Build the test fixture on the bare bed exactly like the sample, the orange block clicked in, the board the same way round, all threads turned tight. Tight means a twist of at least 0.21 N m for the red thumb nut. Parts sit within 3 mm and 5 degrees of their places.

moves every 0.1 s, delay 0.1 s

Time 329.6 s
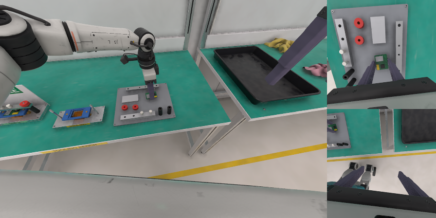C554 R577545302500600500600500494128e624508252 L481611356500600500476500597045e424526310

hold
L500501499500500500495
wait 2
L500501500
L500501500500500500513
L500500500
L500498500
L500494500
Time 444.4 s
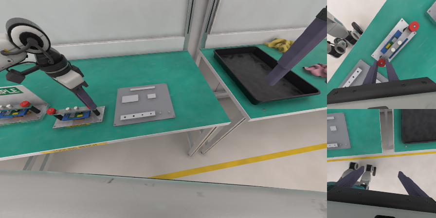C554 R577546302500600500600500494128e624508252 L419597326501600501421500561028e369543271

L500500499500552500500
L500500499500552500500
L500500499500552501500
L500500499500552501500e500496501
L500500499500552500500
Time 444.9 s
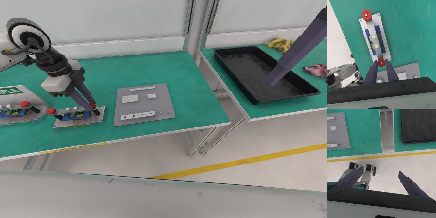C554 R577546302500600500600500494128e624508252 L419597326501600500507500600028e369544271

L500500499500552500500
L500500499500552500500
L500500500500552500500
L500500500500552500500
L500500500500552500500
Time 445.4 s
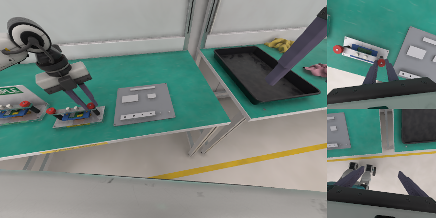C554 R577545302500600500600500494128e624508252 L419597326500600499587500550028e369543272

L500500500500552500500
L500500500500552500500
L500500500500552500500
L500500500500548500510e500497500
L500500500500529500500
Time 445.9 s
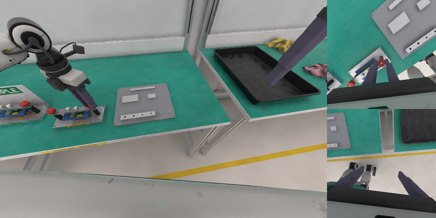C554 R577545302500600500600500494128e624508252 L419597326500600500590500457028e369543272

L501500500500505500500
L501500500500477500500
L500500500500456500500
L499500500500447500500
L499500500500445500500
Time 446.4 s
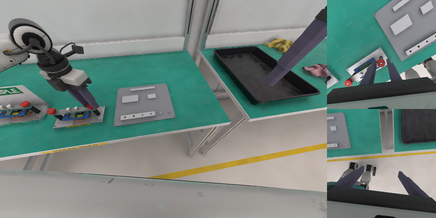C554 R577546302500600500600500494128e624508252 L419597326500600500599500483038e369543272

L500500500500444500500
L500500500500444500500
L500500500500445500500e499497499
L500500500500445500500
L500500500500445500500
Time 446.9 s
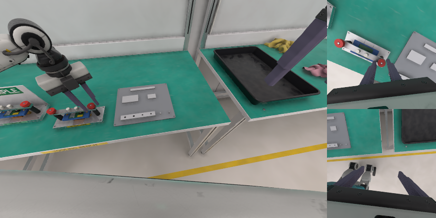C554 R577546302500600500600500494128e624508252 L419597326500600500565500576038e369543271

L500500500500445500500
L500500500500445500500
L501500500500444500500
L501500500500444500500
L500500500500445500500
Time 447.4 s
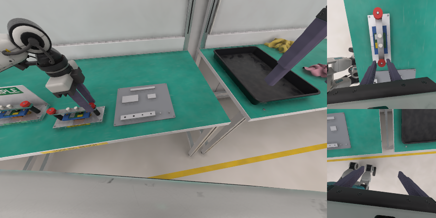C554 R577546302500600500600500494128e624508252 L419597326500600500467500594038e369543271

L499500500500445500500
L499500500500445500500e500497500
L500500500500445500500
L500500500501445500500
L500500500500445500500
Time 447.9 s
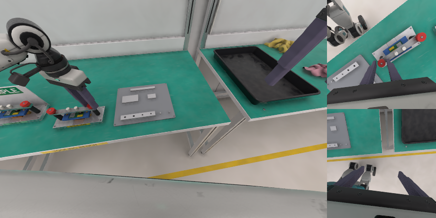C554 R577546302500600500600500494128e624508252 L419597326500600500402500520038e369543271

L500500500500444500500
L501500500500444500500
L500500500500445500500
L500500500500445500500
L500500500500445500500e501498501
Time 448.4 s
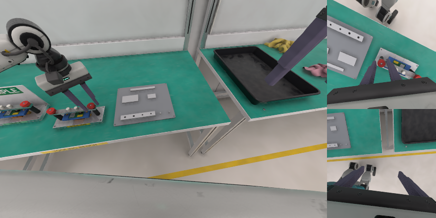C554 R577546302500600500600500494128e624508252 L419597326500600501433501425038e369544271

L500500500500445500500
L500500500500448500462
L500500500500466500500
L500500500499487500500
L500500500499497500500
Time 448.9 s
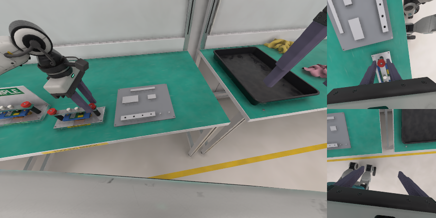C554 R577547302500600500600500493128e624508252 L419598326500600501509501400032e369545271

hold
hold
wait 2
L500500499500522500500
L500500499500544500500
L500500499500551500500
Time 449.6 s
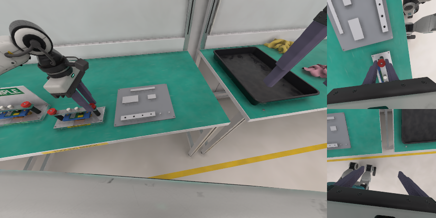C554 R577547302500600500600500494128e624508252 L419598326500600500498500400029e369545271

L500500500500552500500
L500500500500552500500e499498499
L500500500500552500500
L500500500500552500500
L500500500500552500500
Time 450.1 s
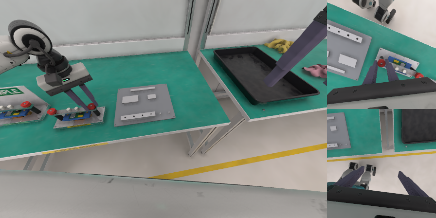C554 R577547302500600500600500494128e624508252 L419598326500600500416500445029e369544271

L500500500500552500500
L500500500500552500500
L500500500500552500500
L500500500500551500500e500497501
L501500500500551500500
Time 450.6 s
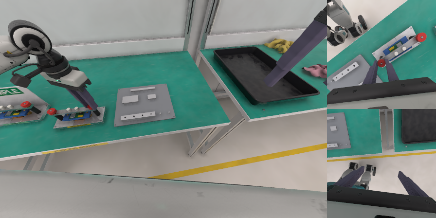C554 R577546302500600500600500494128e624508252 L419598326501600500408500538029e369545271

L501500500500552500500
L501501499500552500500
L501501499500552500500
L501501499500552500500
L501501499500552500500
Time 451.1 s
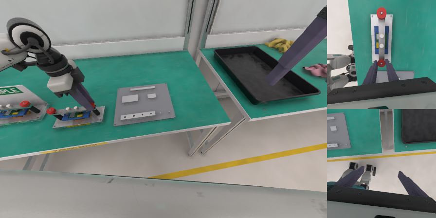C554 R577545302500600500600500494128e624508252 L419597326500600500479500598029e369543271

L501501499500552500500e500498500
L501501499500552500500
L501501499500552500500
L501501499500552500500
L501501499500552500500
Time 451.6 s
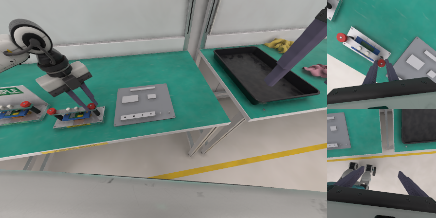C554 R577546302500600500600500494128e624508252 L419598326500600500569500572029e369543272

L500501499500552500500
L500501499500552500500
L500501499500552500500
L500501499500552500500e500497500
L500501499500548500510
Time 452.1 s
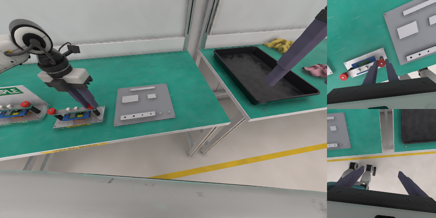C554 R577546302500600500600500494128e624508252 L419598326500600500599500484029e369544272

L500501499500529500500
L500501499499505500500
L500500499500477500500
L500500500500456500500
L500500500500446500500
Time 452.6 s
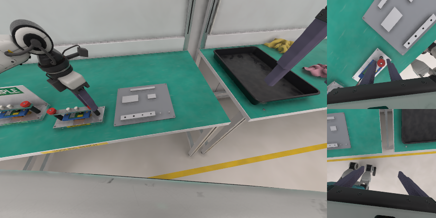C554 R577546302500600500600500494128e624508252 L419598326499600500589500455039e369543272

L500500500500445500500
L500500500500445500500
L500500500500445500500
L500500500500444500500e499497499
L500500500500444500500
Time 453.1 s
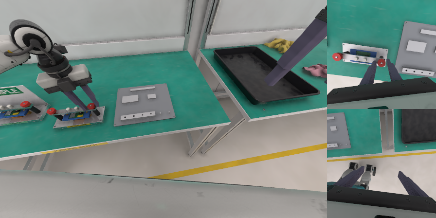C554 R577546302500600500600500494128e624508252 L419598325500600499585500552039e369544272

L500499501501445500500
L500500501500445500500
L500500500500445500500
L500500500500445500500
L500500500500445500500
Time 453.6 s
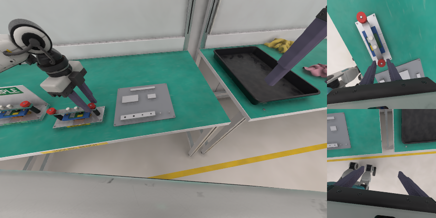C554 R577546302500600500600500494128e624508252 L419598326500600500498500600039e369543271

L500500500500444500500
L500500500501444500500e499498498
L500500500501445500500
L500500500500445500500
L500501500500445500500
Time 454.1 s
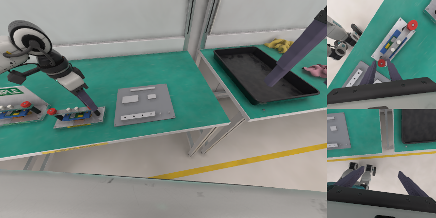C554 R577546302500600500600500494128e624508252 L419598326500600501413500549039e369544271

L500500500500445500500
L500500500500445500500
L500500500500445500500e501497502
L500500500500444500500
L500499500500444500500
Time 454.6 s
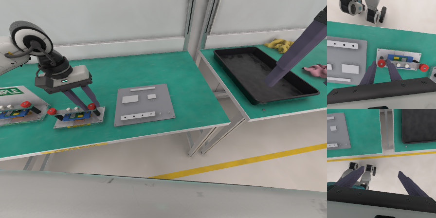C554 R577546302500600500600500493128e624508252 L419599326500600500413500450039e369544271

L500500500500445500500
L500500500500445500500
L500500500500448500461
L500500500500467500500
L500500500500487500500
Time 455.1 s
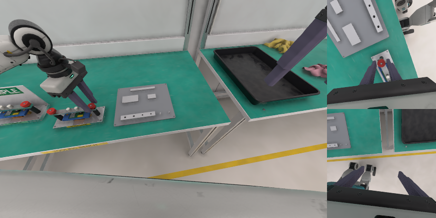C554 R577546302500600500600500494128e624508252 L419598326500600500498500400039e369544271

hold
hold
hold
hold
L500500499500523500500
L500500499500546500500
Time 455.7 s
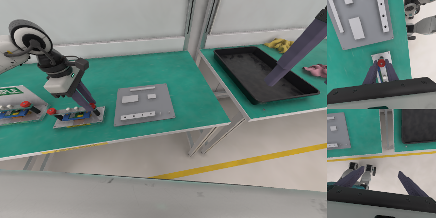C554 R577546302500600500600500494128e624508252 L419598326500600500505500400028e369544271

L500500499500554500500
L500500500500555500500e499497499
L500500500500556500500
L500500500500556500500
L500500500500556500500
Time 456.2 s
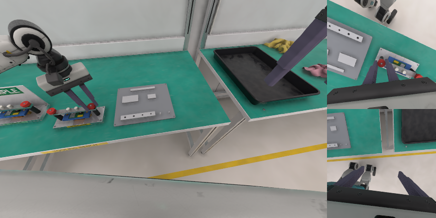C554 R577546302500600500600500494128e624508252 L419598326500600501418500443028e369544271

L500500500500555500500
L500500500500555500500
L500500500500556500500
L500500500500556500500e499497499
L500500500500555500500
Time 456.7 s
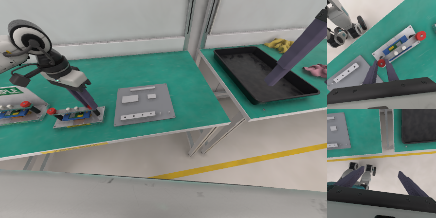C554 R577546302500600500600500494128e624508252 L419598326501600500409500542028e369544271

L501500500500555500500
L501500500500555500500
L501500499500556500500
L501500499500554500500
L501500499500546500500
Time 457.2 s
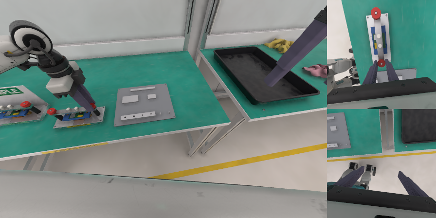C554 R577546302500600500600500494128e624508252 L419598326500600500490500599028e369544271

L501500499500537500500
L501500499500533500500
L501500499500532500500
L501500499500532500500
L501500499500532500500
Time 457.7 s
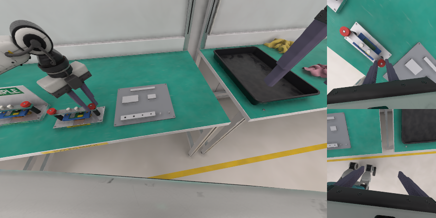C554 R577546302500600500600500494128e624508252 L419598326500600500554500584028e369544271

L501500499500531500500e498496498
L501500499500531500500
L501500499500532500500
L501500499500533500500
L500500499500534500500
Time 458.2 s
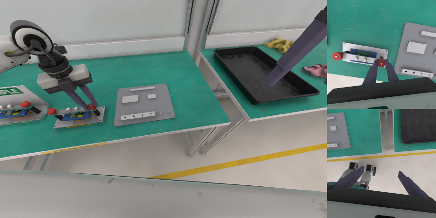C554 R577546302500600500600500494128e624508252 L419598326500600500591500540028e369543271

L500500499499532500500
L500500500500488500500
hold
hold
hold
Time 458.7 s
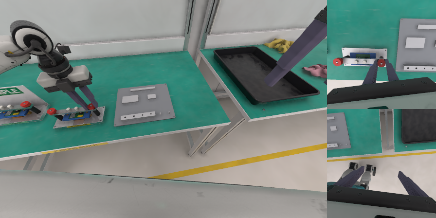C554 R577546302500600500600500494128e624508252 L419598326500600500594500533028e369544271

hold
L500500500500507500500
L500500500500515500500
L500500500500514500500
hold
hold
